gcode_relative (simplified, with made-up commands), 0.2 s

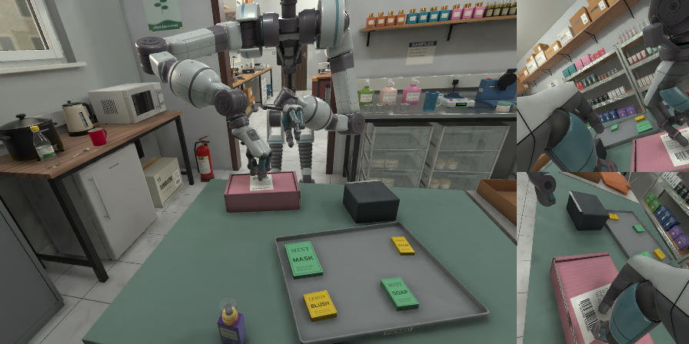R 653 -121 93, -13 -13 -98, 68 71 -18, 5, tips 21 40 153, 24 75 155, 8 55 93. L 541 9 176, 64 5 -77, -72 -32 -62, 30, tips 21 -23 153, 22 -93 155, 8 -54 93. Base. Camera 1409 -10 479, -89 -12 -45, -10 99 -7

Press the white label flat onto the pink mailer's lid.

T1 G91 G1 X-6.9 Y-0.9 Z5.5 A0.0 B0.0 C0.0 S5.8
T1 M100 (index) -0.2 1.4 0.5
T2 G91 G1 X0.0 Y0.0 Z0.0 A0.0 B0.0 C0.0 S30.2
